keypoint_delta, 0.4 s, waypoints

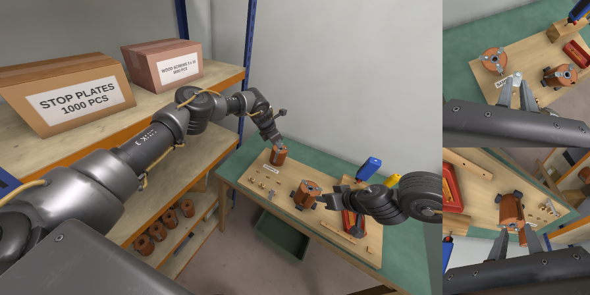R 378 542 324, -6 82 57, -99 2 -13, 32. L 263 498 578, 55 82 12, 22 0 -97, 15. Base. Camera 740, 0 67 74, 100 0 0

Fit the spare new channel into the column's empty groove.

R403495600477532447494535403 L500500500496500515503500485 B500500500
